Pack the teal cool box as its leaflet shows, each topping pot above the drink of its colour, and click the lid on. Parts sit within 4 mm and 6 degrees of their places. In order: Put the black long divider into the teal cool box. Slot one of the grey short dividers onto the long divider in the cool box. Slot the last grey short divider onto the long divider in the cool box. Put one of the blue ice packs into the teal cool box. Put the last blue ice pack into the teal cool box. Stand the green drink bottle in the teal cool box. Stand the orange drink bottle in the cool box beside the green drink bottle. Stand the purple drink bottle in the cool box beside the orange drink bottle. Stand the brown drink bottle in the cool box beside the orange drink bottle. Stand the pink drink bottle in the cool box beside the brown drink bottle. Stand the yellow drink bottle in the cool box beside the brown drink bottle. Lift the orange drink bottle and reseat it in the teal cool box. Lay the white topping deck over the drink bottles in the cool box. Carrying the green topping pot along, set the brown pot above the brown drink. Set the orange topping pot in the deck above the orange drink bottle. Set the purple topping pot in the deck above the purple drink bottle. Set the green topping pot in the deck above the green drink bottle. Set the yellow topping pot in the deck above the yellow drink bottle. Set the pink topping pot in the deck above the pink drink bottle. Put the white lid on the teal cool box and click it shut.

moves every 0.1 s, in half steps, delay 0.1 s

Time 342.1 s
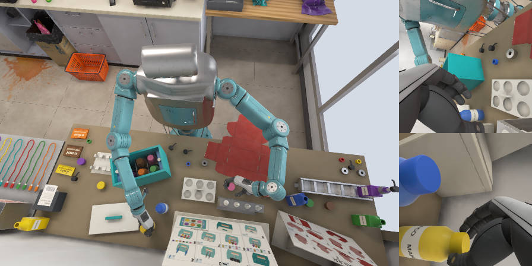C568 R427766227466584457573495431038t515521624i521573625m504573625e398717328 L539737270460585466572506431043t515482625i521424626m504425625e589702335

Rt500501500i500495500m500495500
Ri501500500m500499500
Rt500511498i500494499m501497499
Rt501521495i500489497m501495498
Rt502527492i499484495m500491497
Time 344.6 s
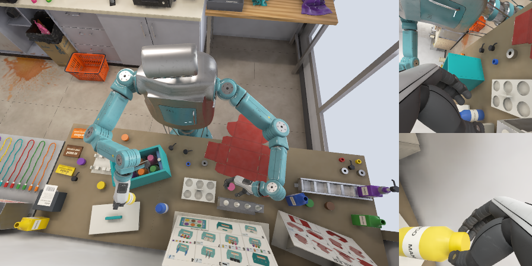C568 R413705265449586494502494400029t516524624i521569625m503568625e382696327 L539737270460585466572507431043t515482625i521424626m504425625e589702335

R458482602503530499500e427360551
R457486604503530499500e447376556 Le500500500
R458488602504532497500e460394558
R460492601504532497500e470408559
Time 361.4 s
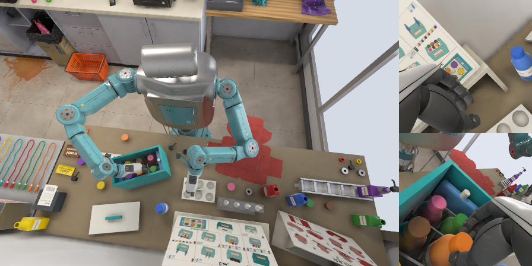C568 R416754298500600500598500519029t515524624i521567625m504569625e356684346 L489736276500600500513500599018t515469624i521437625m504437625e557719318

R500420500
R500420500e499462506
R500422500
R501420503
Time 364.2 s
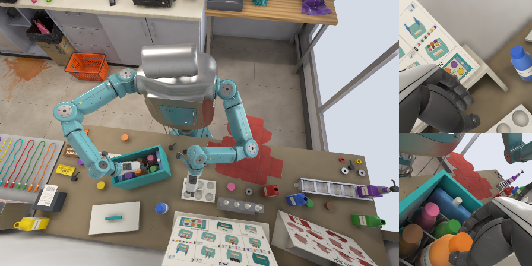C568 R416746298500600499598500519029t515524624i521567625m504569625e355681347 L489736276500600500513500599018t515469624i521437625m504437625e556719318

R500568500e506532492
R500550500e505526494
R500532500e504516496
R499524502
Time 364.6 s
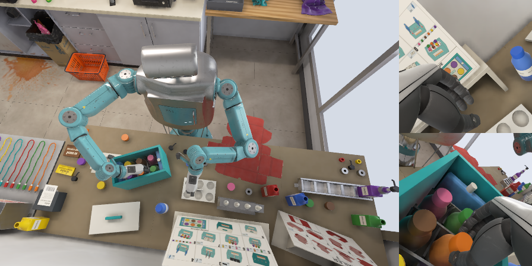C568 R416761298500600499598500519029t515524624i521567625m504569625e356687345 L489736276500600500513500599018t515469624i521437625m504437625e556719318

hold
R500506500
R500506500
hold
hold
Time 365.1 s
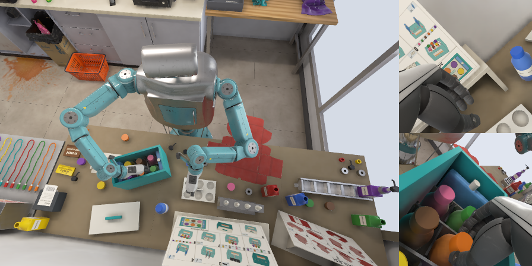C568 R416763298500600499598500519029t515524624i521567625m504568625e357688345 L489736276500600500513500599018t515469624i521437625m504437625e556719318

R499508502t500513497i500491498m500496499
Rt501500500i500499500m500499500
Rt500499500i500501500m500501500
Rt500499500i500502500m500502500
Rt500499500i500503500m500503500
Rt500498500i500503500m500503500
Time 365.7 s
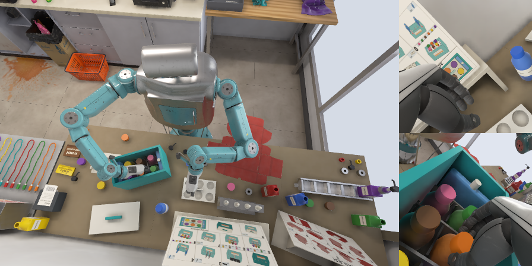C568 R416764298500600499598500519034t515521624i521569625m504570625e357689345 L489737276500600500513500599018t515469624i521437625m504437625e557719318

R500500500t500496500i500506500m500505500
Rt500497500
hold
hold
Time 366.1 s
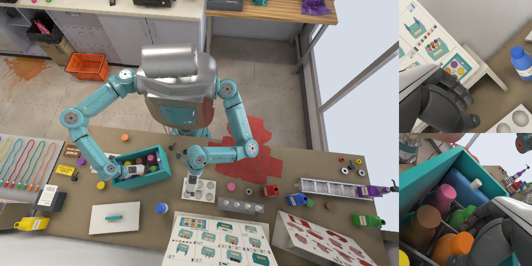C568 R416764298500600499598500519042t515518624i521575625m504575625e357689345 L489736276500600500513500599018t515469624i521437625m504437625e556719318

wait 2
R500478500 L506522501
R500452500t500501500 L512546499
R500426500 L520570501
R502412501e494456508 L523586503
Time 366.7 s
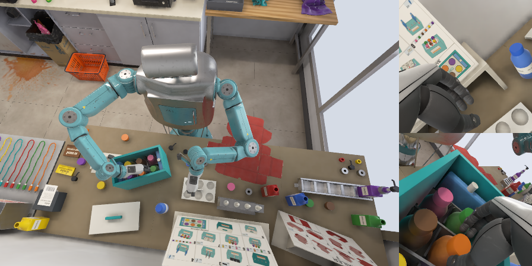C568 R416759298500600499598500519043t515518624i521575625m504576625e356687345 L490741276500600500513500599018t515469624i521437625m504437625e558721320

R503404508e490450515 L525596504
R508404520e487456521 L523598503
R519414543e484460528 L519598503
R528426564e481464533 L515598501500498500500
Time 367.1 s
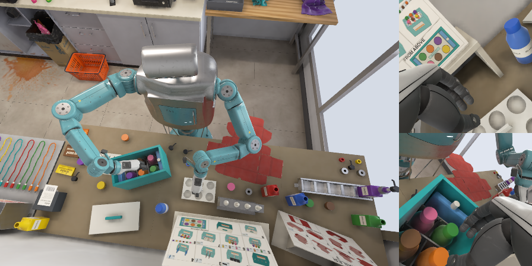C568 R417740300500600499598500519042t515519624i521575625m504576625e354678349 L495760276500600500513500599018t515469624i521437625m504437625e565728328

R535434578e483466534 L508598502
R535438581 L504592500
R535436581 L500570500
R535438581 L500550500
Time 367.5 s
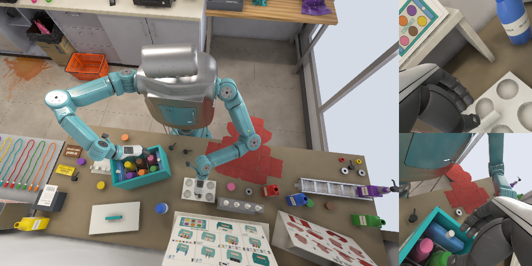C568 R424725315499600499598501519042t515519624i521575625m504576625e350670356 L497780276500600500512500599018t515469624i521437625m504437625e566734334

R535438581e495468527 L500526500
R534438580e495468527
R535438578e497470523
R532442574e501468521
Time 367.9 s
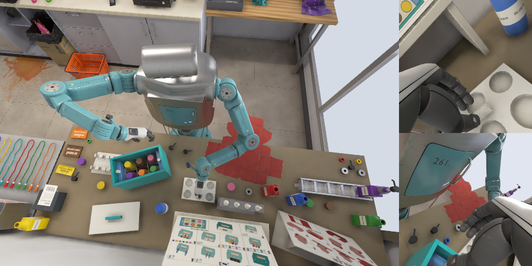C568 R431712331499600499598501519042t515519624i521575625m504576625e348664362 L497787276500600500512500599018t515469624i521437625m504437625e565737336

R526454560
R518468540
R510484521
hold
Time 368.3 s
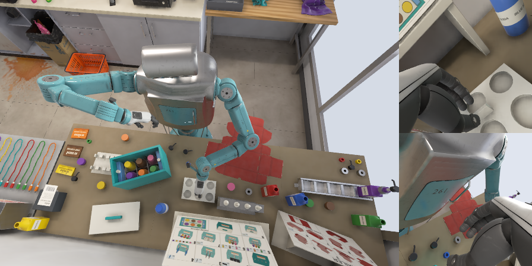C568 R436703343499600499598501519042t515519624i521575625m504576625e349659366 L497787276500600500512500599018t515469624i521437625m504437625e565737336

R500500500
hold
hold
L500516500
L500532500e496504503
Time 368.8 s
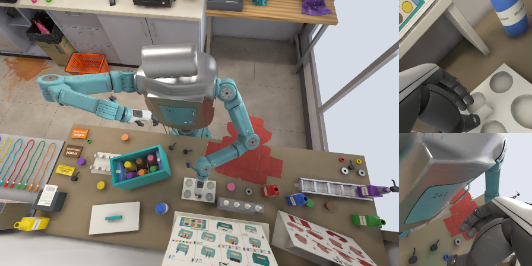C568 R437702345500600499598500519042t515519624i521575625m504576625e349658366 L497787276500600500512500599018t515469624i521437625m504437625e565737336

L499538502
L500532500
L499520502
hold
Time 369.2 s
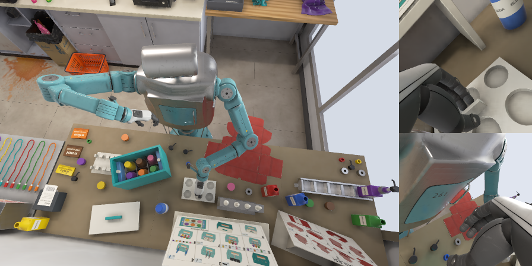C568 R437702345500600499598500519042t515519624i521575625m504576625e349658366 L497793276500600500512500599018t515469624i521437625m504437625e564738337

hold
hold
Lt500495500i500504500m500505500
hold
Lt500495500i500504500m500505500
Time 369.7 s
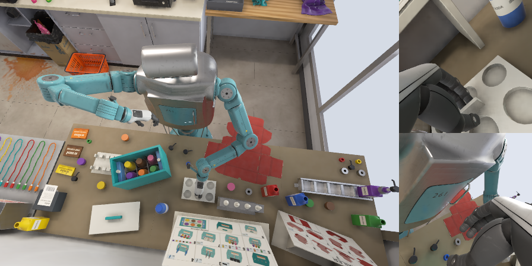C568 R437702345500600499598500519042t515519624i521575625m504576625e349658366 L497794276500600500512500599014t515467624i521438625m504439625e564738337

Lt500496500i500504500m500505500
Lt500496500i500504500m500505500
Lt500496500i500504500m500503500
Lt500501500i500504500m500499500
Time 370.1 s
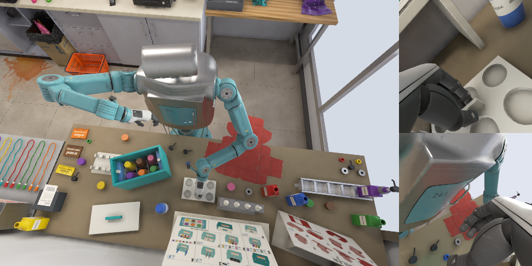C568 R437702345500600499598500519042t515519624i521575625m504576625e349658366 L497794276500600500512500599004t515463625i521443625m504444626e564738337

Li500505500
Lt500495498i500502499m500503499
Lt501489497i500503498m500505499
Lt502484495i500506497m500506498
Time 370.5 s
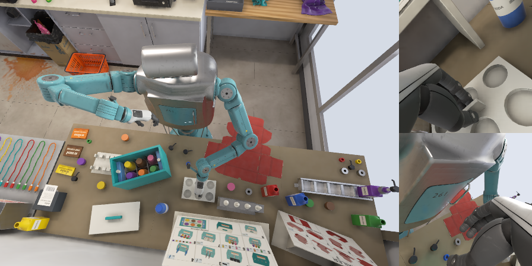C568 R437702345500600499598500519042t515519624i521575625m504576625e349658366 L497794276500600500512500599003t515463624i521446625m504445625e564738337

hold
L500496500i499507497
L500490500t501487496
L499478497
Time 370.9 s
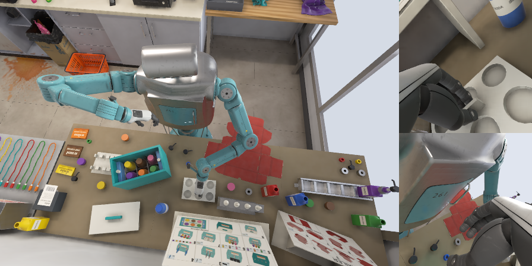C568 R437702345500600499598500519042t515519624i521575625m504576625e349658366 L497794277500600500512500599001t515461624i521445625m504445626e564738337

L499464497
L500442500
L499420502
L500404500e511468474
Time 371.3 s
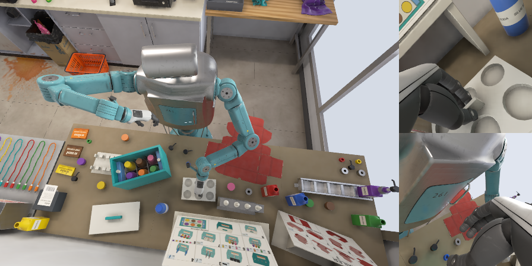C568 R437702345500600499598500519042t515519624i521575625m504576625e349658366 L497787276500600500512500599001t515461624i521445625m504445626e565736336

L500398500e508464471
L501396498e504464470
L501394498e497464470
L499394497e492462467
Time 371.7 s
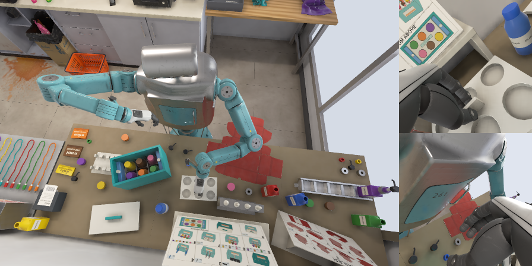C568 R437702345500600499598500519042t515519624i521575625m504576625e349658366 L497763276500600500512500599001t515461624i521444625m504445626e567730330

L496396496500498500500e487462464
L489402486498492499500e472462457
L480412472498486499500
L471428456498478499500
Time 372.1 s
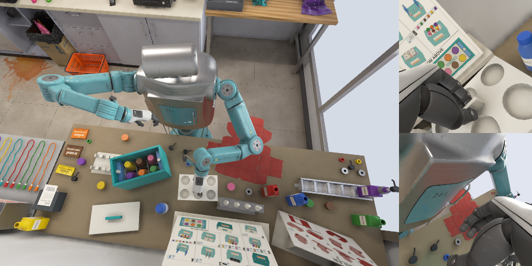C568 R437702345500600499598500519042t515519624i521575625m504576625e349658366 L496742274500600499508501600001t515461624i521444625m504445626e564722323

L464442444498470499500t500488496i500508497m501506497
L464458446498472499500
L472470459498478499500
L484482474497486501500
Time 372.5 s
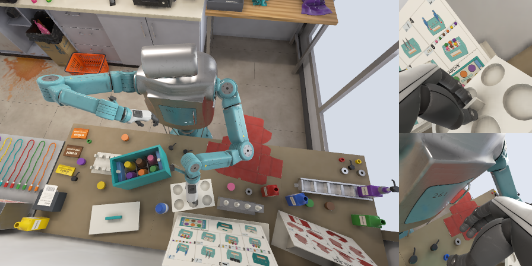C568 R437702345500600499598500519042t515519624i521575625m504576625e349658366 L489731264501600499490501599001t515461624i521445625m504445626e549715314

L495490488
L499498497
hold
hold
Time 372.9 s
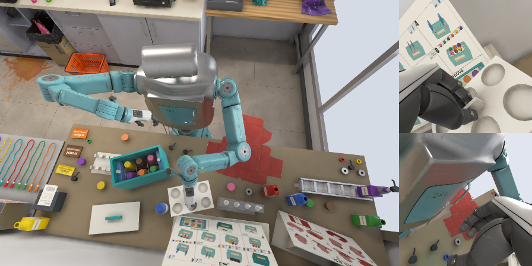C568 R437702345500600499598500519042t515519624i521575625m504576625e349658366 L487730261500600498485502599001t515461624i522445625m504445626e545713312

hold
hold
L502500501
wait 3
B497499498
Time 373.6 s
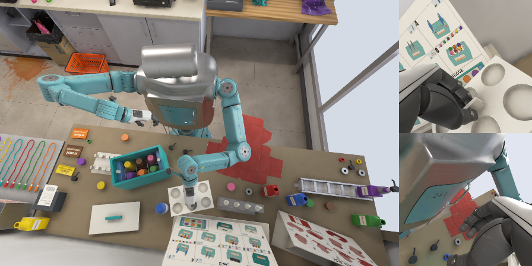C568 R437702345500600499598500519042t515519624i521575625m504576625e349658366 L487730261500600498486502599001t515461624i522445625m504445626e545713312

B489494493
B478488485
B467482478
B458478472
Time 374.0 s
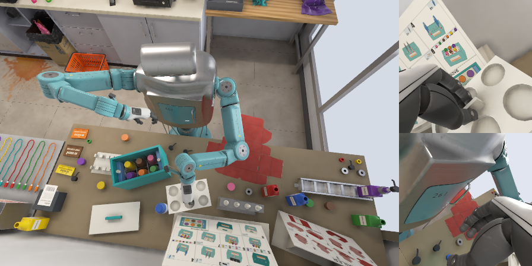C568 R434702350500600500599500517042t515519624i521575625m504576625e346658373 L483730265500600498488502599001t515461624i522445625m504445626e541713315

B451474467
B447472463
B445471462
B446472463
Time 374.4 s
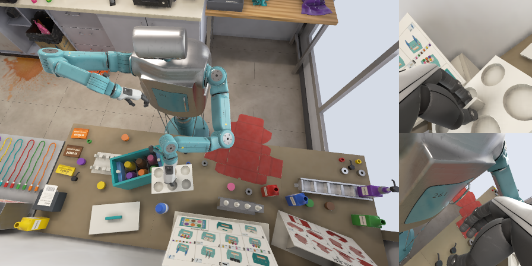C568 R421702377500600499600500507042t515519624i521575625m504576625e336658408 L461730288500600498498502600001t515461624i522445625m504445626e524713331

B449474466
B455477469
B464481474
B474485481
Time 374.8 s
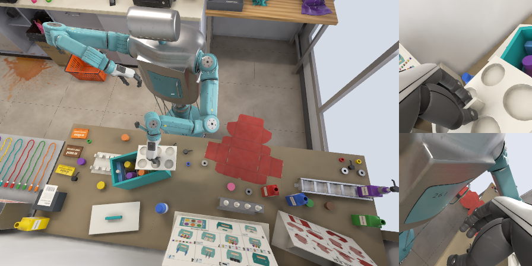C568 R410702407500600499600500497042t515519624i521575625m504576625e328658447 L440730314500600497508503600001t515461624i522445625m504445626e508713350

B484491489
hold
hold
hold
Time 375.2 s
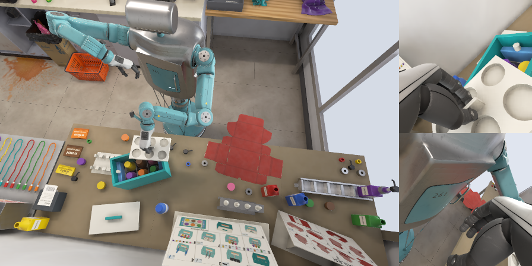C568 R406702418500600499600500493042t515519624i521575625m504576625e327658461 L433730324500600497512503599001t515461624i522445625m504445626e502713358

hold
hold
hold
hold
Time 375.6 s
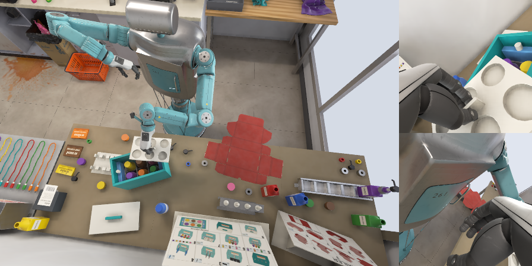C568 R406702417500600499600500493042t515519624i521575625m504576625e327658460 L433730324500600498512502599001t515461624i522445625m504445626e503713357

hold
hold
L483500485500492500500
L463504468498482499500
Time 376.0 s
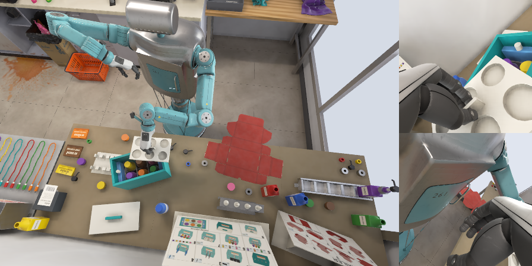C568 R406702417500600499600500493042t515519624i521575625m504576625e327658461 L433730324500600498512502599001t515461624i522445625m504445626e503713357

L440506450498472499500
L430508440497466501500e411454504
L429510437497464501500e402444511
L438514442496464500500e398450525
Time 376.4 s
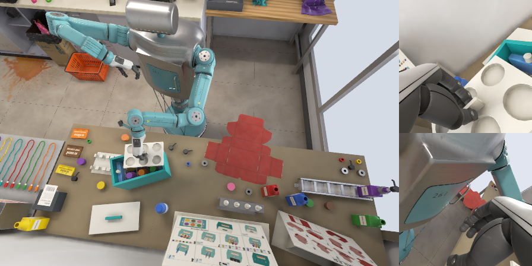C568 R406702417500600499600500493042t515519624i521575625m504576625e327658461 L422731314501600498494503600001t515461624i522445625m504445626e488708358

L458524463496470500500e421474527
L479530483496480500500t501488496m500507496e457490519
L494522495497490501500e485498508
hold
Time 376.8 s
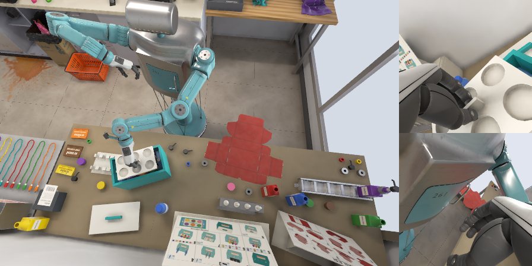C568 R406702417500600499600500493042t515519624i521575625m504576625e327658460 L414735306502600496475504597001t515461624i522445625m504445625e472701362

hold
hold
hold
hold
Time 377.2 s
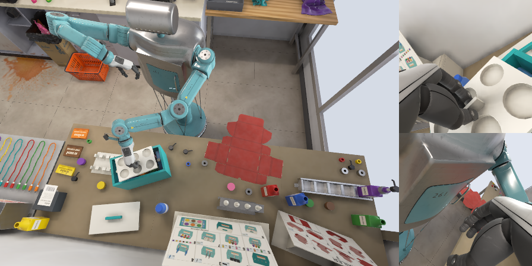C568 R406702417500600499600500493042t515519624i521575625m504576625e327658461 L413737306502600495472505596001t516461624i522445625m504446625e472701363

hold
L498498499
hold
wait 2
L501500498507504504500
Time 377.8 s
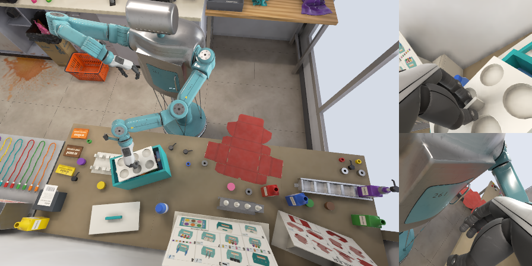C568 R406702417500600499600500493042t515519624i521575625m504576625e327658461 L413737306501600495472505596001t516461624i522445625m504446625e471701363

L502502496515508505500e513486493
L503504495517510506500
L500506496515510505500
L499510497511506505500
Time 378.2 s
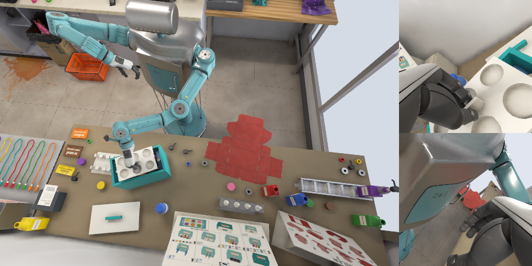C568 R406702417500600499600500493042t515519624i521575625m504576625e327658461 L413738305498600503477496597001t516461624i522445625m504446625e473699362

L501516498
L502514496
L503508495498500499500
L502506496493500496500
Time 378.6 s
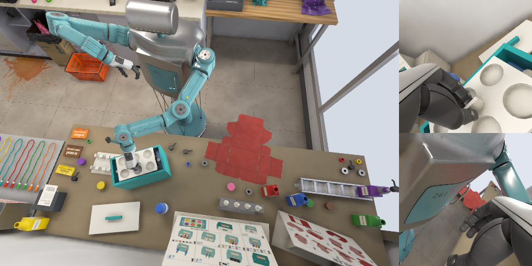C568 R406702417500600499600500493042t515519624i521575625m504576625e327658461 L413741305496600508479491597001t516461624i522445625m504446625e473700362

L499508502488500496500
L497510505488500496500
L499512506492500498500
hold
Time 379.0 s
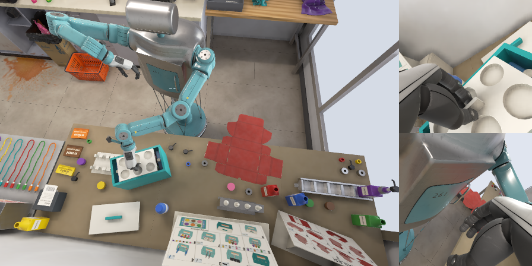C568 R406702417500600499600500493042t515519624i521575625m504576625e327658461 L413742305498600502479498598001t516461625i522445625m504446625e474702362

L499504502498500499500
hold
hold
L500498500
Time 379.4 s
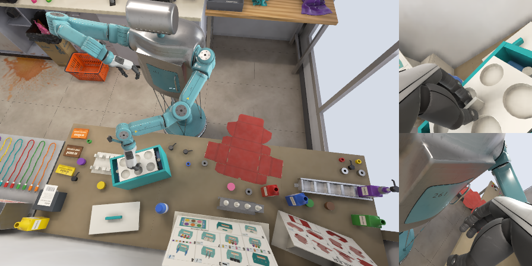C568 R406702417500600499600500493042t515519624i521575625m504576625e327658461 L413744305499600500479500598001t516461625i522445625m504446625e474703362

L500502500499500502500
L500512500498500504500
L500520500499500506500
L499520502499500506500
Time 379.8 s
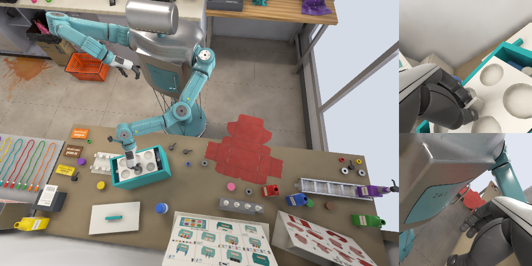C568 R406702417500600499600500493042t515519624i521575625m504576625e327658461 L413745305498600499479500598001t516461625i522445625m504446625e475704362

L501520503
L502522501
L503518499
L506510501t499488495i499508497m501506497
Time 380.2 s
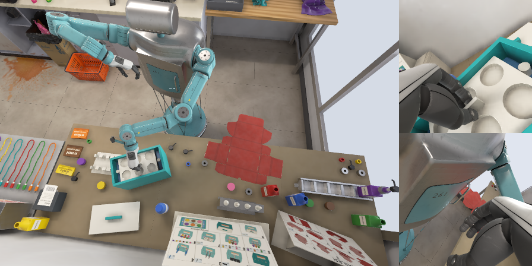C568 R406702417500600499600500493042t515519624i521575625m504576625e327658461 L413749305495600499480500598001t516461625i522445625m504446625e477707362

L505506503501500498500
L502506501501500494500
L496508500502500492500
L494506499
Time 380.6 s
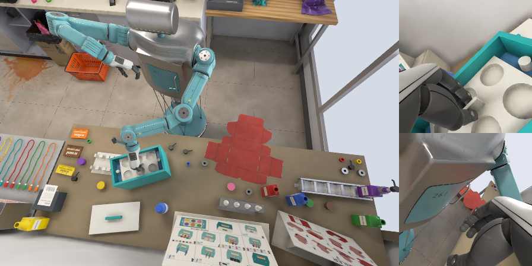C568 R407702417500600499600500493042t515519624i521575625m504576625e327658461 L414751305496600499479500598001t515461624i521445625m505446625e476708362

L496508498
L498510499
L500510500
hold
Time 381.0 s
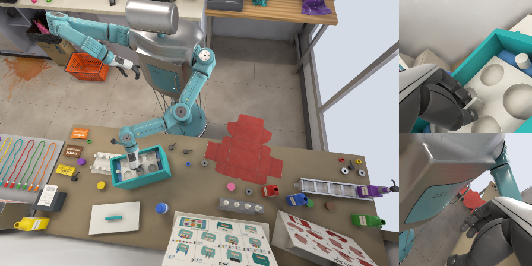C568 R406702417500600499600500493042t515519624i521575625m504576625e327658461 L413753305499600500479500598001t515462624i521445625m505446625e474708364

hold
L500504500t500494498i500504499m500503499
Lt500501500i500501500m500501500
Li500499500m500499500
Lt500501500i500498500m500498500
Lt500502500i500497500m500497500
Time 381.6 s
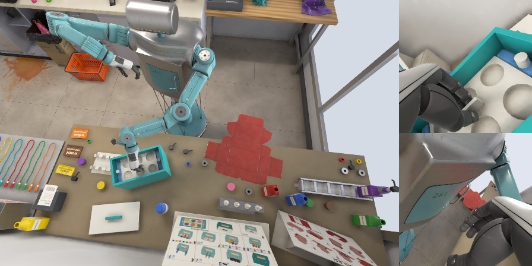C568 R406702417500600499600500493042t515519624i521575625m504576625e327658461 L413754305499600500479500598004t515463624i521444625m505445625e474708364

Lt500503500i500497500m500497500
Lt500506500i500495500m500494500
Li500495500m500494500
Lt500503500
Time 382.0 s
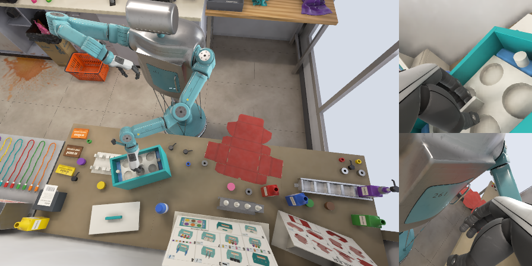C568 R406702417500600499600500493042t515519624i521575625m504576625e327658461 L413754305499600500479500598013t515468624i521439625m505440625e474708364

Lm499498500
hold
hold
Rt500497500i500503500m500503500 L500476500e504484493
Rt500492500i500507500m500507500 L502450501500502500500e509472487
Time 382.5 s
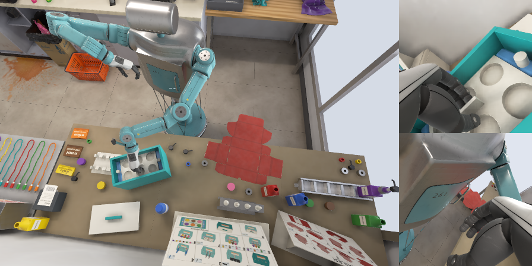C568 R406702417500600499600500493042t515519624i521575625m504576625e327658461 L413754305499600500479500598018t515469624i521437625m504437625e474708364

Ri500507500 L504424502500510500500
L505412507500518500500
L517416520500526500500
L528430537500534500500
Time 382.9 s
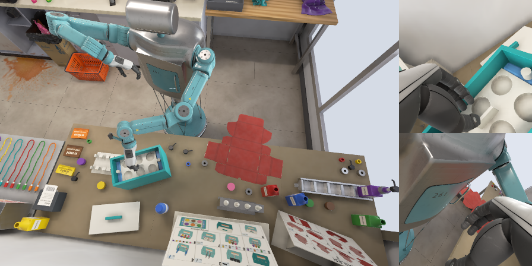C568 R406702417500600499600500493056t515511624i521583625m504582625e327658461 L414738306499600499488500599018t515469624i521437625m504437625e478702360

L544442551500538500500
L553452563501538498500
L559458570503538499500e589504484
L561464574503538499500e589500489
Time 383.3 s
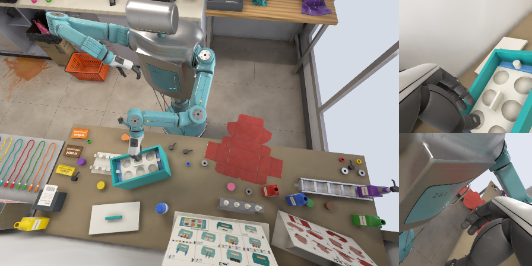C568 R406702417500600499600500493057t515511624i521583625m504582625e327658461 L423726318499600499515501599018t515470624i521437625m504437625e494702355

L566464574503538499500
L567464572503538499500
L568464570503538499500
L569466568503538499500
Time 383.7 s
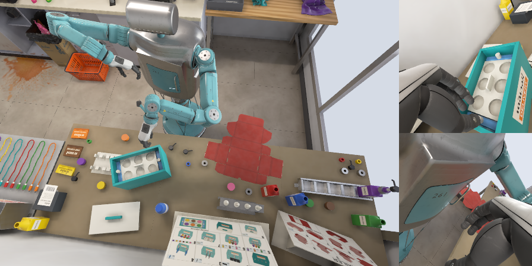C568 R406702417500600499600500493057t515511624i521583625m504582625e327659461 L437718332499600500541501591018t515470624i521437625m504437625e512702354

L570466565503540499500
L574464562501540498500
L575464560501538498500
L576464558503538499500
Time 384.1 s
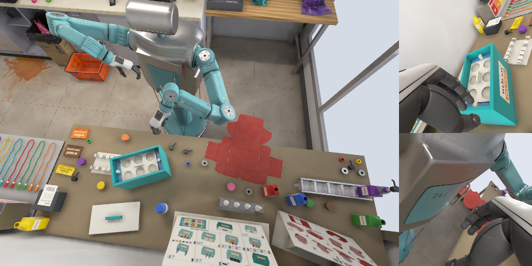C568 R406702417500600499600500493057t515511624i521583625m504582625e327659461 L452711346499600499565501576018t515470624i521437625m504437625e528701356

L578464555503538499500
L578464553503538499500
L581462552502538501500
L583462549502538501500
